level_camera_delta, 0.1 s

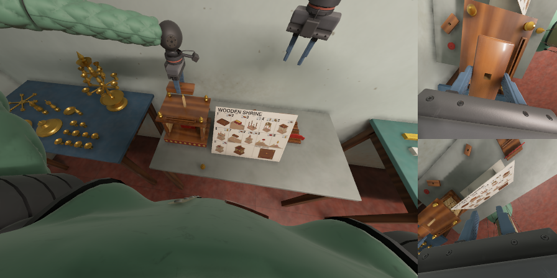R 283 260 470, 0 100 0, 85 0 -52, 36. L -137 443 563, 0 100 0, -16 0 -99, 58. Base. Head 9 59. Camera 1590, 0 86 51, 100 0 0

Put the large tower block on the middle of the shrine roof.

R501501501500500500500 L501531501500500500490 B500500500
